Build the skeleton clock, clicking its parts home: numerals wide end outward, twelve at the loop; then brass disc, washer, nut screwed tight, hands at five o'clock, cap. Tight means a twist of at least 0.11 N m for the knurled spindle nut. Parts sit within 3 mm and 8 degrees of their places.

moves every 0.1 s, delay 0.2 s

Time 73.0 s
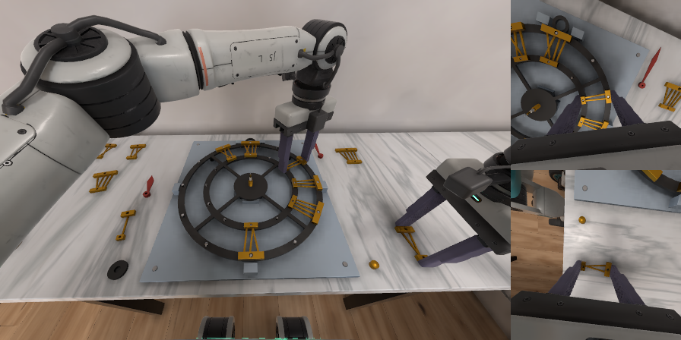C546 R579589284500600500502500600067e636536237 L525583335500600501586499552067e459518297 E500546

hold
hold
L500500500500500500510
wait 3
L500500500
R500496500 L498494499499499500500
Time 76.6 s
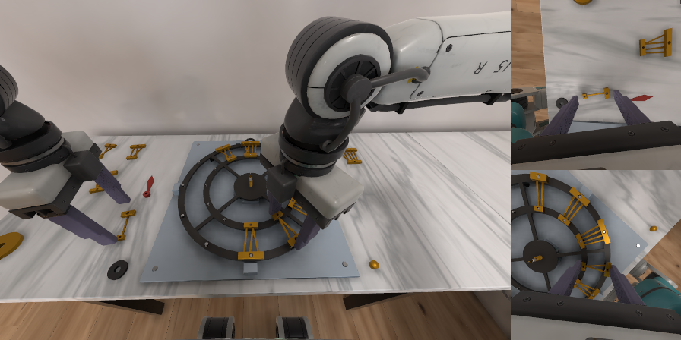C546 R514579287500600500552500414067e589509291 L427584294500600500477500597082e366523250 E500546

R500507500 L500511501
R500506500 L500507500
R500504500 L500503500
hold
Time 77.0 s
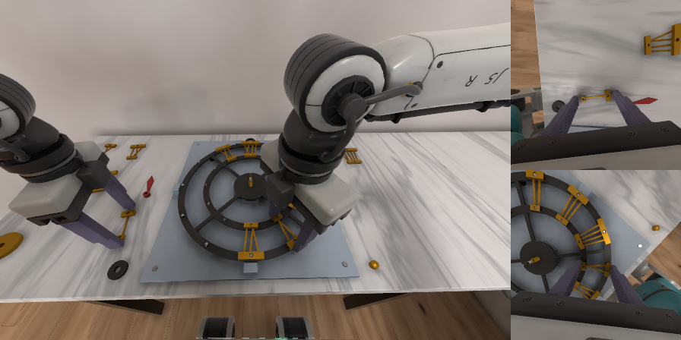C546 R514582287500600500552500414067e588510291 L427589294500600500477500597082e366525250 E500546

hold
R500507500 L500500500500500500475
R500510500
R500513500 L500501500
R500515500
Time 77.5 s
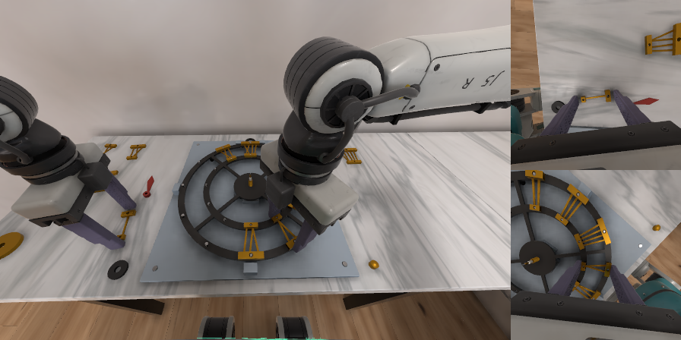C546 R514582288500600501552501414067e588511292 L427589294500600500477500597079e366525251 E500546

R500515500
hold
hold
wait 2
R500510500
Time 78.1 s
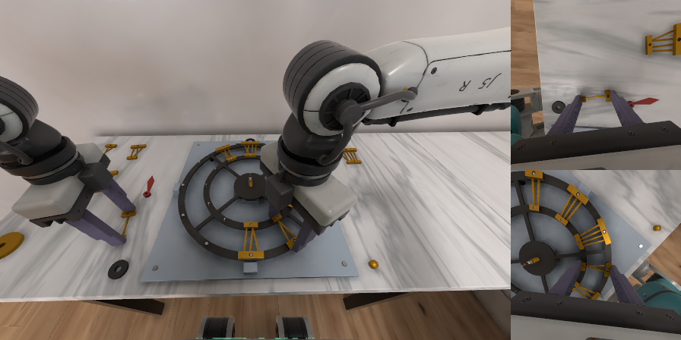C546 R514582288500600501551501414067e588511292 L427589294500600500477500597067e366525251 E500546

R500505500
R500502500
R500499500
R500498500
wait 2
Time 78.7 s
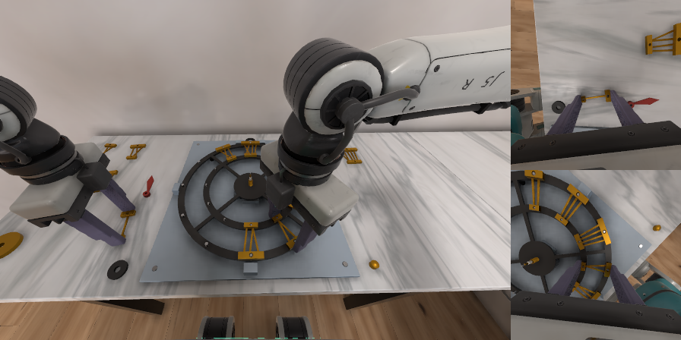C546 R514582288500600501552500414067e588510292 L427589294500600500477500597067e366525250 E500546

R500500500
hold
hold
hold
R500500500500500500510
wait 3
R500497500 L500498501
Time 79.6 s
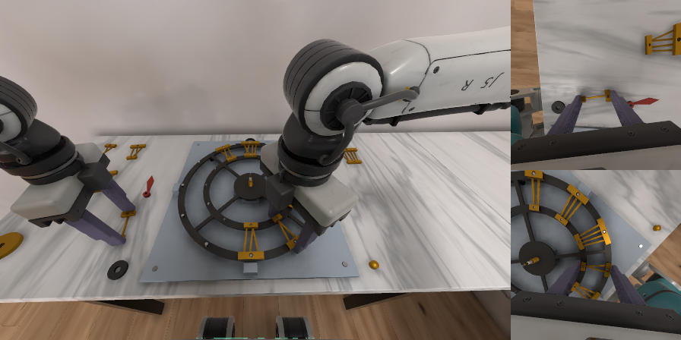C546 R514582288500600501552501414077e588511292 L427589294500600500477500597067e366525250 E500546

R501490501 L501493501
R506484506499501500505 L505483503500501500500
R514481514499503500500 L514469509500503500500
R521484523500505500500 L525464516500506500500
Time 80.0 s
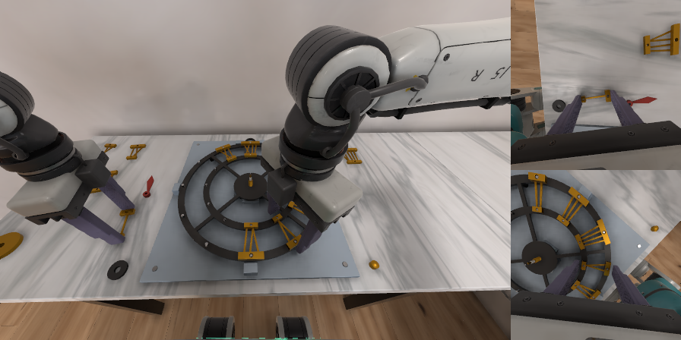C546 R515578289500600500551500414082e590509290 L428585294500600500478500598067e367523251 E500546

R527492530500507500500 L537474523500509500500
R531499534500508500500 L545486527500511500500e534475543
R533501535500508500500 L548495529500512500500e538480542
R533500534501507500500 L548499530501512500500e540486539
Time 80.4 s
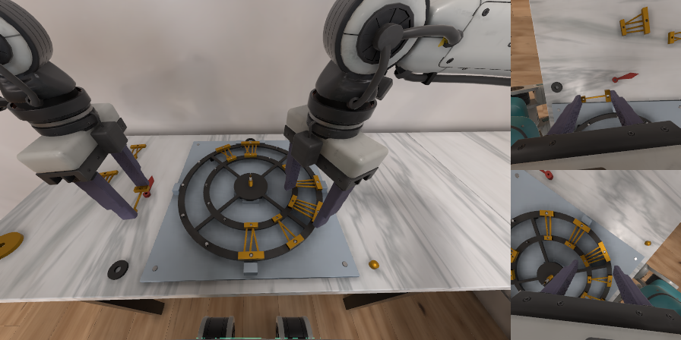C546 R526574301500600500542500409082e600511286 L443574304500600499491500600067e378512267 E500546

R533500534501507499500 L548501530501512499500e542491536
R532501535500508499500 L548501530501512499500e542495532
R532500535500508500500 L548501531501512499500e545498530
R532500535501507500500 L547501531501512499500e546500526
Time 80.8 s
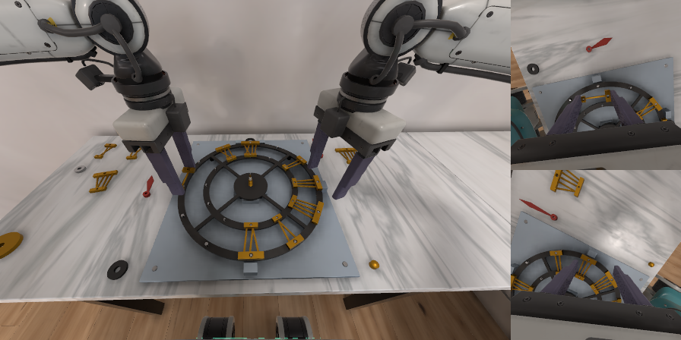C546 R539573314500600500533500406082e606514282 L462573315499600499507501600067e392508280 E500546

R532500535501507500500 L547501530501512499500
R532501534501508499500 L547501531501512499500
R532502534501508499500 L547500531501511500500
R532506535501507500500 L547502531501511500500
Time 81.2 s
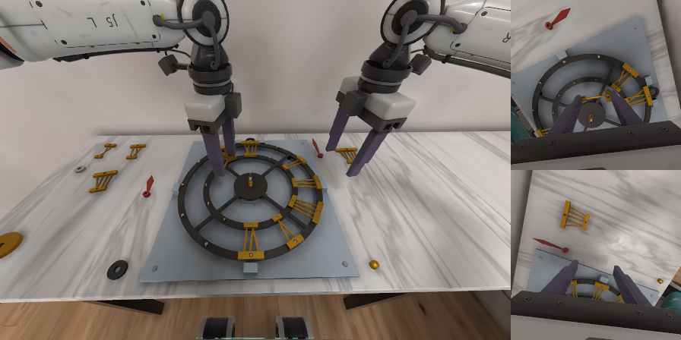C546 R555573332500600500520500402082e609517281 L486573330500600499528501596067e420508295 E500546

R532512534500507500500 L547506531501512499500
R529515531501507499500 L543509529501511499500
R522517525501506499500 L533510523502508500500
R514514517 L521509515502506500500
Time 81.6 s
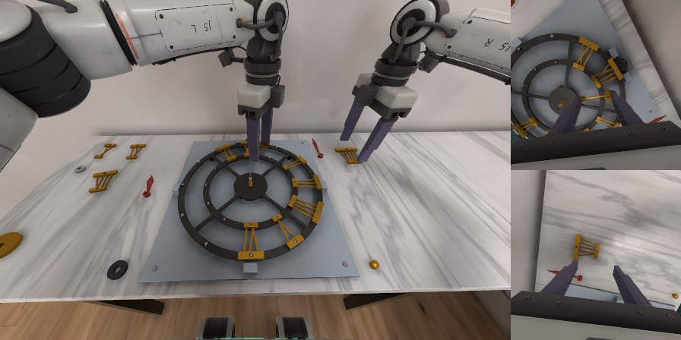C546 R568577345499600499510499401082e608519282 L504575341500600498542501591067e440512298 E500546

R506509508501501500500 L509506509
R501504503501501500500 L502504504
hold
hold
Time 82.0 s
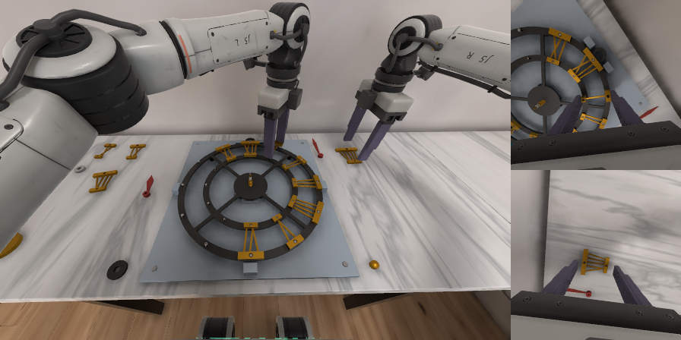C546 R573582351500600500506500400082e607522284 L513578347500600500548500588067e456517298 E500546

R500500500
hold
R500501500 L499500501
R500505500 L499501501
R500509500 L499503501
R500512501 L499505500
